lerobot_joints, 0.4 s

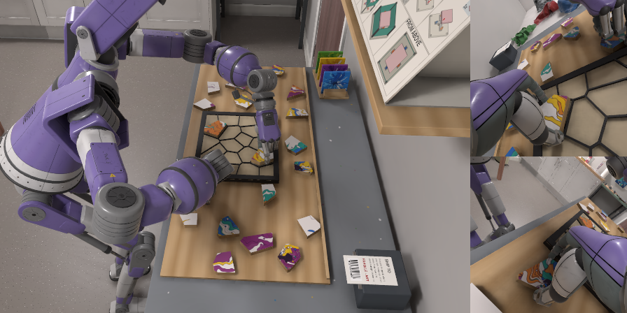R joints 142 85 -129 127 115 -54 -65, 333 -230 26, 0 0 -100, -5 100 0, 40, tips 15 9 124, 15 85 126, 6 44 74, -10 40 66. L joints 109 10 -82 73 95 -59 -33, 534 -126 44, 1 -2 -100, -1 100 -2, 36, tips 16 -13 125, 14 -83 125, 6 -45 63, -10 -43 56. Torso joints 357. Base. Camera 247 -1088 986, 14 71 -69, 98 -20 0
{"right_j1.pos": 142.4, "right_j2.pos": 84.7, "right_j3.pos": -128.7, "right_j4.pos": 127.3, "right_j5.pos": 114.8, "right_j6.pos": -54.3, "right_j7.pos": -64.9, "right_grip.pos": 42, "right_thumb_x.pos": 15.1, "right_thumb_y.pos": 9.3, "right_thumb_z.pos": 124.2, "right_index_x.pos": 15.2, "right_index_y.pos": 85.5, "right_index_z.pos": 125.5, "right_middle_x.pos": 6.3, "right_middle_y.pos": 43.7, "right_middle_z.pos": 73.7, "right_ring_x.pos": -9.9, "right_ring_y.pos": 40.3, "right_ring_z.pos": 65.7, "left_j1.pos": 108.5, "left_j2.pos": 10.5, "left_j3.pos": -81.6, "left_j4.pos": 73.0, "left_j5.pos": 95.5, "left_j6.pos": -58.6, "left_j7.pos": -33.1, "left_grip.pos": 38, "left_thumb_x.pos": 16.4, "left_thumb_y.pos": -12.7, "left_thumb_z.pos": 124.5, "left_index_x.pos": 14.4, "left_index_y.pos": -82.8, "left_index_z.pos": 125.2, "left_middle_x.pos": 6.1, "left_middle_y.pos": -44.7, "left_middle_z.pos": 62.7, "left_ring_x.pos": -10.3, "left_ring_y.pos": -43.4, "left_ring_z.pos": 55.8, "t1.pos": 357.5, "forward.pos": 0.0, "left.pos": 0.0, "turn_left.pos": 0.0}

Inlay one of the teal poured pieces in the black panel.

{"right_j1.pos": 142.2, "right_j2.pos": 84.7, "right_j3.pos": -128.7, "right_j4.pos": 127.3, "right_j5.pos": 114.8, "right_j6.pos": -54.1, "right_j7.pos": -65.0, "right_grip.pos": 25, "right_thumb_x.pos": 15.2, "right_thumb_y.pos": 14.3, "right_thumb_z.pos": 124.3, "right_index_x.pos": 15.1, "right_index_y.pos": 80.4, "right_index_z.pos": 125.5, "right_middle_x.pos": 6.3, "right_middle_y.pos": 43.7, "right_middle_z.pos": 73.8, "right_ring_x.pos": -9.9, "right_ring_y.pos": 40.4, "right_ring_z.pos": 65.3, "left_j1.pos": 108.1, "left_j2.pos": 10.4, "left_j3.pos": -81.7, "left_j4.pos": 72.9, "left_j5.pos": 95.3, "left_j6.pos": -58.4, "left_j7.pos": -33.3, "left_grip.pos": 22, "left_thumb_x.pos": 15.4, "left_thumb_y.pos": -24.7, "left_thumb_z.pos": 123.5, "left_index_x.pos": 16.2, "left_index_y.pos": -71.1, "left_index_z.pos": 124.4, "left_middle_x.pos": 6.1, "left_middle_y.pos": -44.7, "left_middle_z.pos": 62.6, "left_ring_x.pos": -10.3, "left_ring_y.pos": -43.0, "left_ring_z.pos": 55.8, "t1.pos": 357.5, "forward.pos": 0.0, "left.pos": 0.1, "turn_left.pos": 0.0}
